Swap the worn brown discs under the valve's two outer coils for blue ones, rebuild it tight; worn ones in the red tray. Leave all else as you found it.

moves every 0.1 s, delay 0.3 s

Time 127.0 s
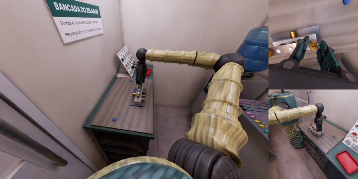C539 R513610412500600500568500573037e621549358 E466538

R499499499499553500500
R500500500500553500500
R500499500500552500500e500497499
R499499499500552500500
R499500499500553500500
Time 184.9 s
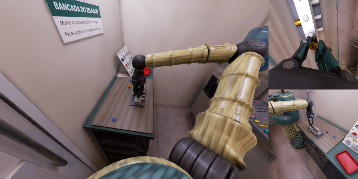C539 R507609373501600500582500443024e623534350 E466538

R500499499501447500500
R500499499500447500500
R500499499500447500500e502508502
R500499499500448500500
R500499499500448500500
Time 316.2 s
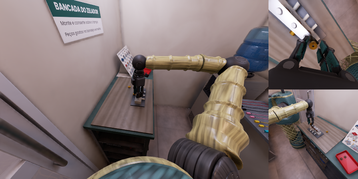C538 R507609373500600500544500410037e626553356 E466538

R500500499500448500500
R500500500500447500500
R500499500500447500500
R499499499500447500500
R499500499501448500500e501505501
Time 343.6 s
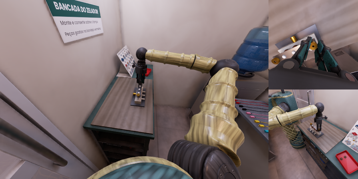C539 R513609413500600500583499555022e622558361 E466538

R499501499500552501500e500501500
R499501499499552501500
R499501499499552501500
R499501499500551500500
R499501499500552500500e500501500
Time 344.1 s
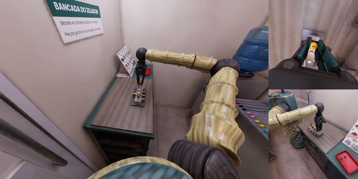C539 R513609412500600501597500474022e622557360 E466538

R499501499499552501500
R499501499499549501500
R499501499500541500500
R499501499500529500500
R499501499500515500500
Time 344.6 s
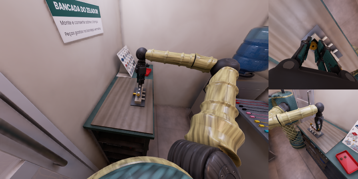C539 R513609412500600500527500404022e622556360 E466538

R499501499500505500515
hold
hold
hold
hold
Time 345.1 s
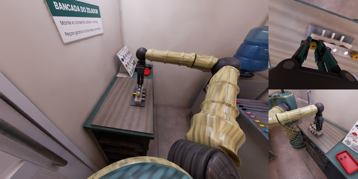C539 R513609412500600500483500402024e622555360 E466538

hold
R499499499500488500500
R500499499500475500500e500504501
R500500499500462500500
R500500500500454500500
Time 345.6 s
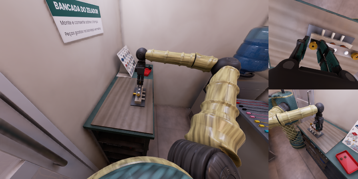C539 R513609412500600500484500401037e622555360 E466538

R499500500500449500500e500503501
R499499499500447500500
R500500499501448500500
R500499500501448500500
R500499500500448500500e499502501
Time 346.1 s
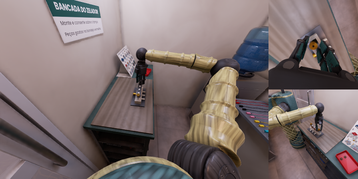C538 R513609412500600500559500420037e622557360 E466538

R499499499500447500500
R499500499501447500500
R500499499501448500500e500505501
R500499499500448499500
R499500500500448500500
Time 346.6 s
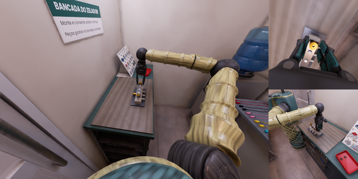C539 R513609412500600500600500504037e622557360 E466538

R499500500501448500500
R500499499501447500500
R499499499500447500500e500504501
R499500500500448500500
R500500500501448500500
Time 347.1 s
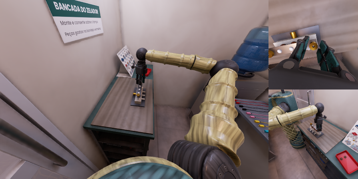C539 R513609412500600500553500585037e622558361 E466538

R500499499501448500500
R499499499500448500500
R499499500500447500500e500504501
R499499500501448500500
R500500499501448500500
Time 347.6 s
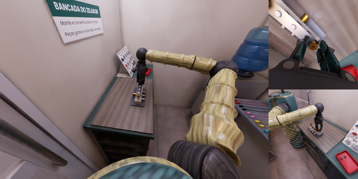C538 R513609412500600500460500592037e622559361 E466538

R500499499500447500500
R499499499500448499500
R499500499501448500500e500505501
R500500499501447500500
R501500500500448500500
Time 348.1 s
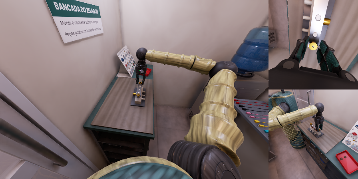C538 R513609412500600500402500518037e622560361 E466538

R499499500500455500500
R499499499500466500500
R499499499500479500500
hold
hold
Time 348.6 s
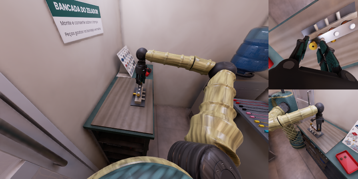C539 R513609412500600500424500434037e622561361 E466538

R500500499500500500475
hold
hold
hold
hold
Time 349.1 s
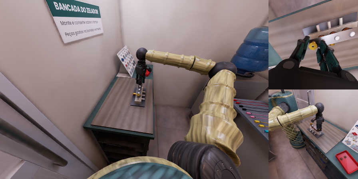C539 R513609412500600500433500425027e622561361 E466538

hold
R499499499500512500500
R499499499500525500500
R499500499500537500500e499502501
R499500499500547500500
R499500499500552500500
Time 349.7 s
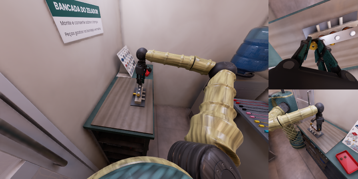C539 R513609412500600500429500430022e622561361 E466538

R499500499499553500500
R499500499499552500500e500500500
R499500499500553500500
R499500499500553500500
R499500499499552500500
